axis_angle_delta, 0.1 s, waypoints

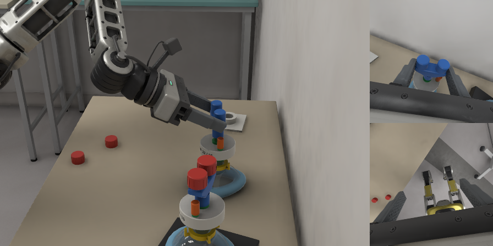R 341 19 275, 0 0 -100, 0 -100 0, 110. L 481 461 160, 54 69 -49, 79 -62 0, 59. Base. Camera 1017 -137 604, -62 60 -50, 70 71 -1

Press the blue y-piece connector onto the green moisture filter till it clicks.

right position: 0.0 0.0 0.0
left position: 0.1 0.1 -2.6; rotation: -0.72 0.69 0.02 1.8; gripper: 4.9
base: 0.0 0.0 0.0
